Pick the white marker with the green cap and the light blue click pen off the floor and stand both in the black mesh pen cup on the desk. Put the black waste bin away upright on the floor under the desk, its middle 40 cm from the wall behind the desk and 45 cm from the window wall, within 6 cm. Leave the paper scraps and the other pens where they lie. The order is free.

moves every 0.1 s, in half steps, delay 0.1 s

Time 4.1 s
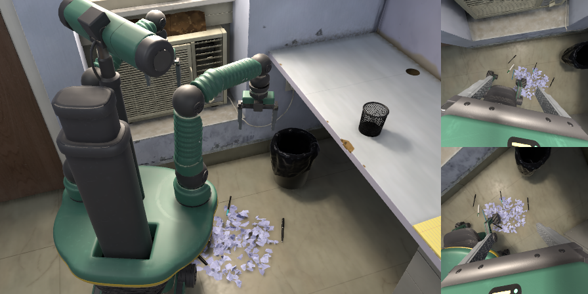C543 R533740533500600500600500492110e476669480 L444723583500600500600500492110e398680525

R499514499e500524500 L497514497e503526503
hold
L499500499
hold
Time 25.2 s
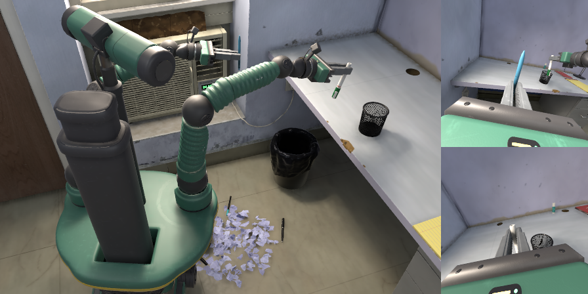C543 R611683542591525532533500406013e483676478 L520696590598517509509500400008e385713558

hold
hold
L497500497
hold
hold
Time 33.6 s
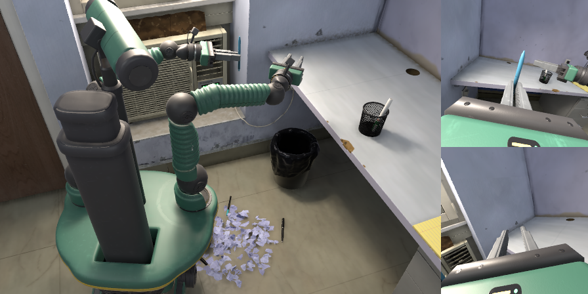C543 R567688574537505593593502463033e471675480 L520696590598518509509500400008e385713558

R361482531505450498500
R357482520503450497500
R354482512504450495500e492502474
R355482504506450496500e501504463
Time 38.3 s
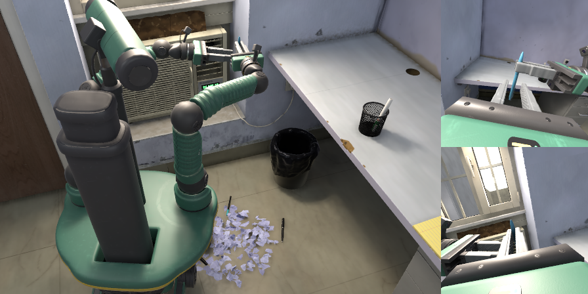C543 R519684592482500598598500518008e476676470 L513695590598518509509500400032e378713558

R501496498500502500500e520506481 L495496497
R524496500500510500500e511502494 L469492497
R553496504497520501500e503498508 L437484493
R590494506495532502500 L416480492
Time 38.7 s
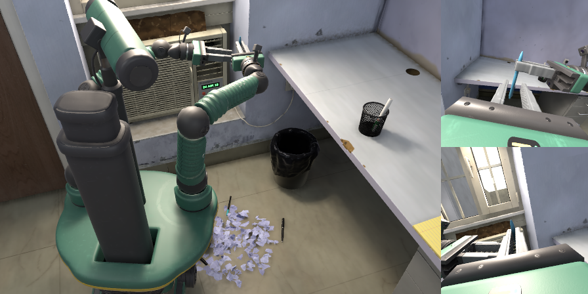C543 R521684592484500599599501516008e480677466 L511695589598518509509500400032e376713558

R622494503494544504500 L409482491
R638494493493550506500 L408482491
R641494485493550506500 L410482490
R640494474494552504500 L440486492
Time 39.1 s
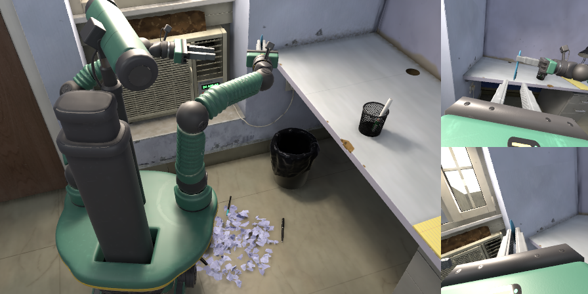C543 R544683593511505599599503488008e479676471 L493692588598517510510500400032e360712556

R637496464494552504500 L476492495
R634498452493552506500
R630498441491552505500
R625496430492554503500
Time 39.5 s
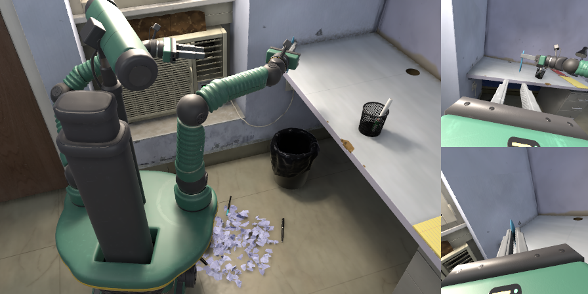C543 R573683586545511589589505454008e479675479 L485690587598518509509500400032e354713554

R616496424494554504500
R596496425494546504500
R576494431494538504500
R566496433495536502500
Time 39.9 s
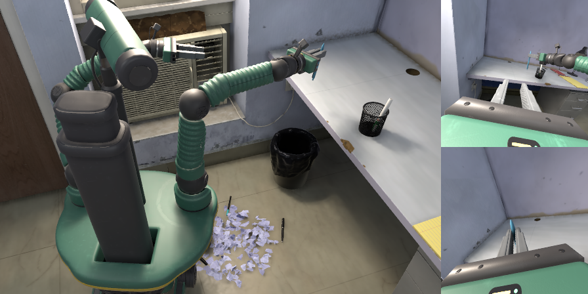C543 R597684571572517567567504426008e481675485 L485690587598518509509500400032e354713555

R552500449497528501500
R532500468499516502500
R515496476499510502500e495502520
R509492480498508499500e490502522
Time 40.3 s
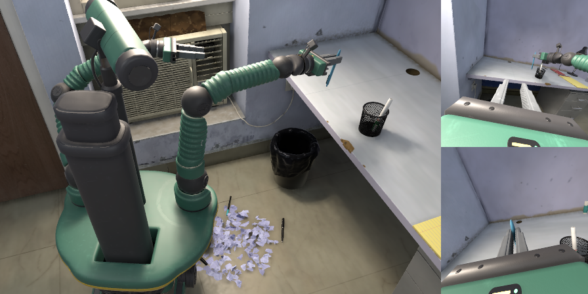C543 R607684561583520551552503415008e482675489 L485690587598518509509500400032e354713555

R506488483498508499500
R509486480500510500500
R510492478500510500500
R511498481498508499500
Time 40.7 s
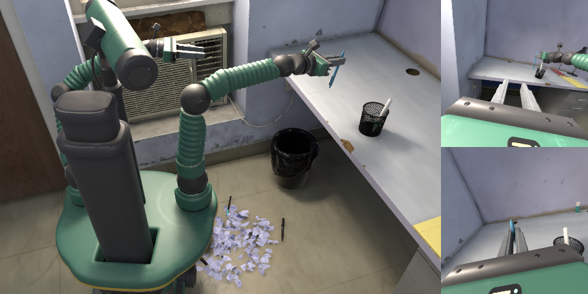C543 R610683558586521547547503412008e481676492 L485690587598518509509500400032e354713555

R510496483498508499500
R510496483500508500500
R508496482499508502500
R508496482499508502500e496504529
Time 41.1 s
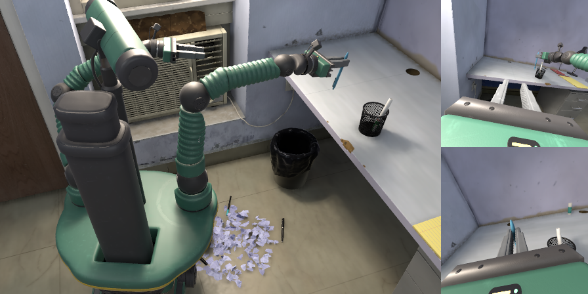C543 R612683554588521541542502409008e480676496 L485690587598518509509500400032e354713555

R509496484500508500500e496504529
R510496483498508499500e497506525
R513496475497510501500e499508530
R521494459497516501500e499514550
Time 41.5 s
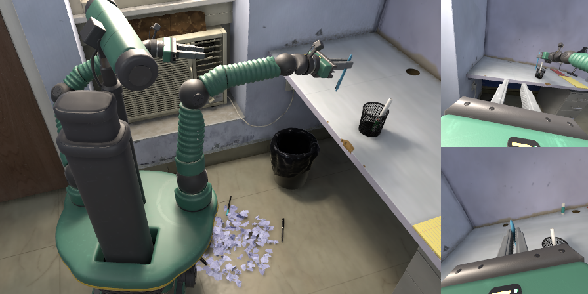C543 R614683552590522537537502407008e479677501 L485690587598518509509500400032e354713555

R526494453497520501500e503518561
R517494468497514501500
hold
hold
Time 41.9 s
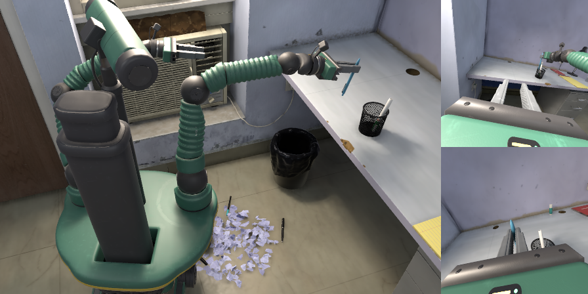C543 R619683544594524526526500404008e480680510 L485690587598518509509500400032e354713555

hold
hold
hold
L496496498
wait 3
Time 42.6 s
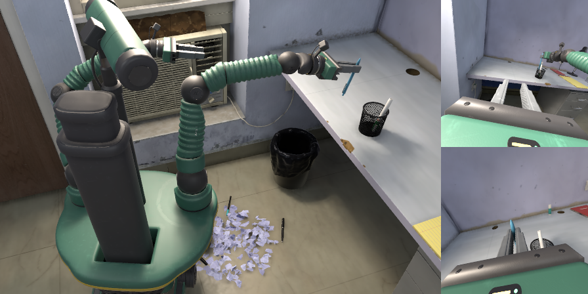C543 R619683543594524525526500403008e480680510 L485690587598518509509500400032e354713555

R528496482503500495500
R559494463504500491500e548502487 L498496499
R573492452505500489500e559502481
R572492454504500486500e561504473
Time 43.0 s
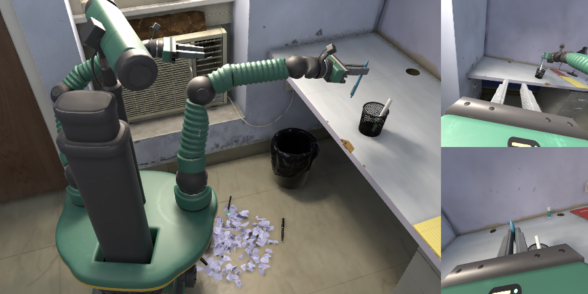C543 R627683539595520525526500403008e485680509 L485690587598518509509500400032e354713555

R567496454504500486500e561504462
R561504458503500488500e555504457
R537512473
R513522486502500496500
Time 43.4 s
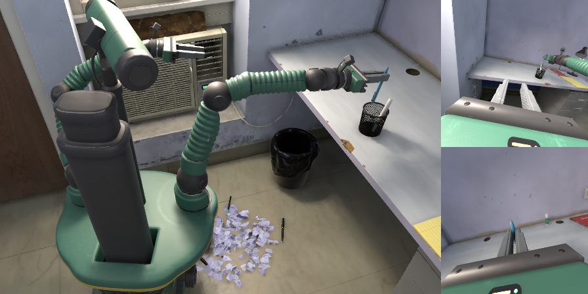C543 R640683532596513526526500403008e497681503 L485690587598518509509500400032e354713555

R498528495
R497534497
R498546499e498506523
R498556499
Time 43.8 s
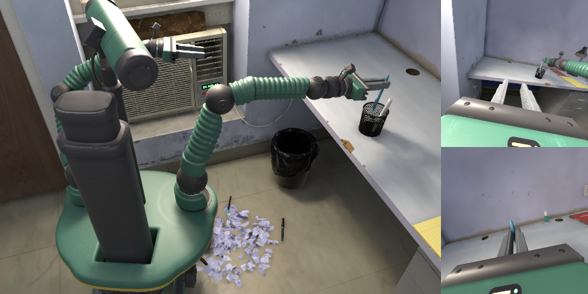C543 R642691530596512526526501403008e499680498 L485690587598518509509500400032e354713555

R499554497
R499546497
R497538497
R497534497
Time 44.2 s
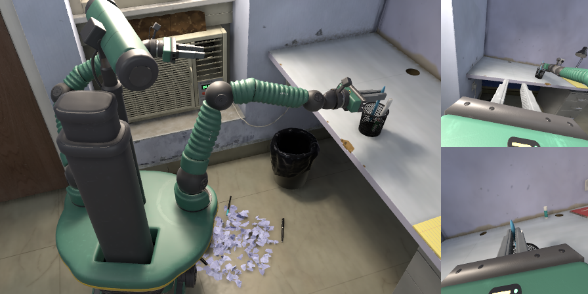C543 R642703530596511526526500403008e499683506 L485690587598518509509500400032e354713555

R498530499
R500526500
R499516497
R498504499500500500519
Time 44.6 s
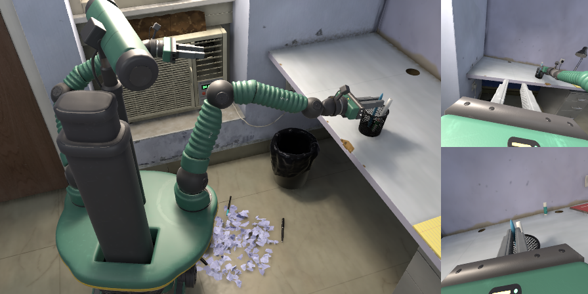C543 R642710530596511526526501403008e500684510 L485690587598518509509500400032e354713555

hold
hold
R497494497
hold
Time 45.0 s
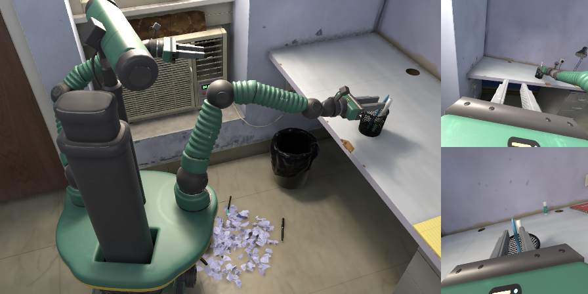C543 R642710530596511526526500403027e500685511 L485690587598518509509500400032e354713555

hold
R495494497
R475484493
R450470488
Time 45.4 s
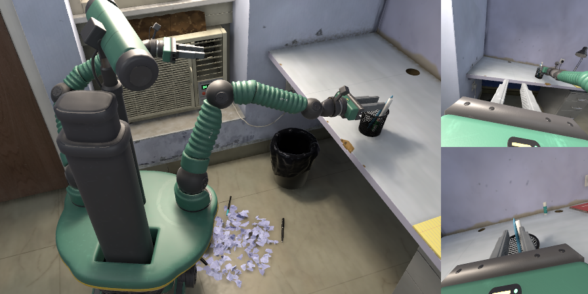C543 R641710530596511526526500403027e500684510 L485690587598518509509500400032e354713555

R430454485
R424452487499500502508
R438466496498498504500
R455484506498498504500
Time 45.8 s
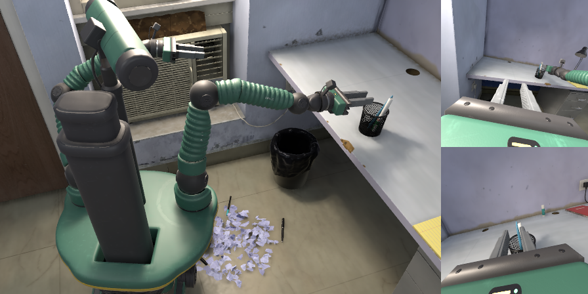C543 R627702527596512526526500403035e487678501 L485690587598518509509500400032e354713555

R465494508498498504500
R466494511497498505500
R465494508497498505500
R466496511497498505500
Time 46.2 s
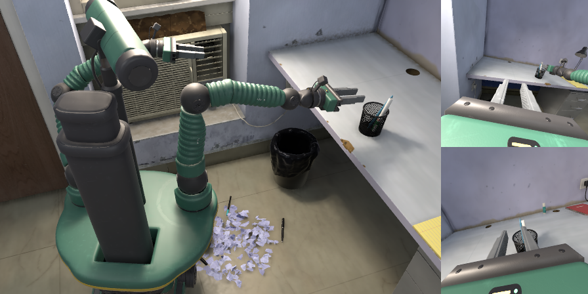C543 R620701529595516527527500404035e481676493 L485690587598518509509500400032e354713555

R462498516499496506514
R452508528497496512500
R441516543495494515500
R442518544493494515500
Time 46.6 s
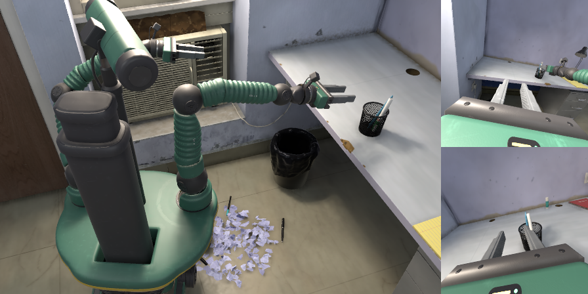C543 R613702533593521529530500405049e475675491 L485690587598518509509500400032e354713555

R464512525
R488502508498498504500
Re499500502
hold
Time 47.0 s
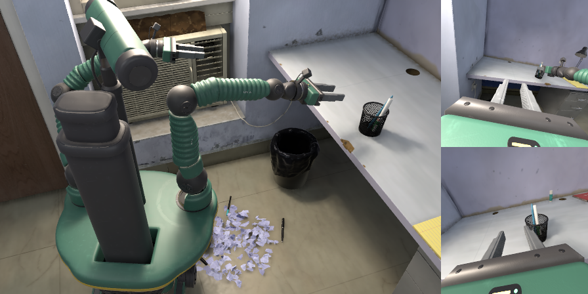C543 R605705539591529531533499406049e471675490 L485690587598518509509500400032e354713555

hold
Re496500509
hold
hold
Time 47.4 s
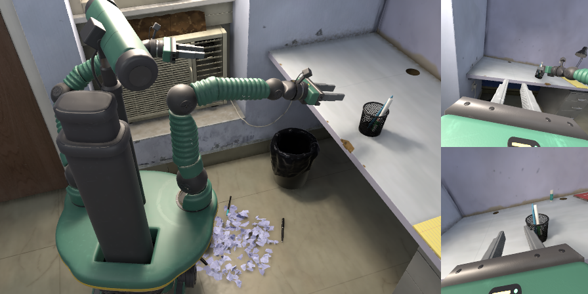C543 R605705539591529531533499406049e471675491 L485690587598518509509500400032e354713555

Re497502507
hold
Re495502511
hold
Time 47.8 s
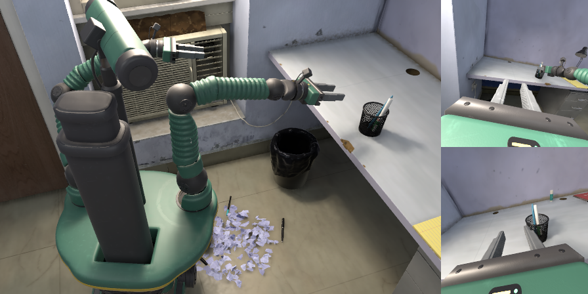C543 R605705539591529531533499406049e470675493 L485690587598518509509500400032e354713555

Re493502515
Re493502519
Re492504523
Re491506529
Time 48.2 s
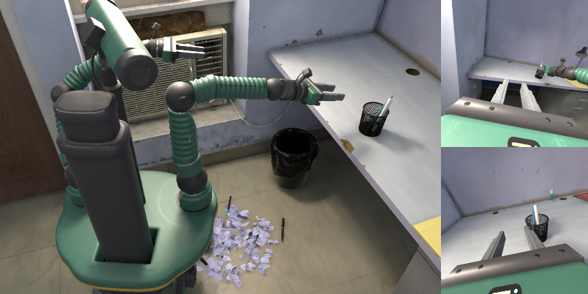C543 R605705539591529531533499406049e469676496 L485690587598518509509500400032e354713555

Re487510542
Re486516560
Re484524578
R477508516499498506513e475534588
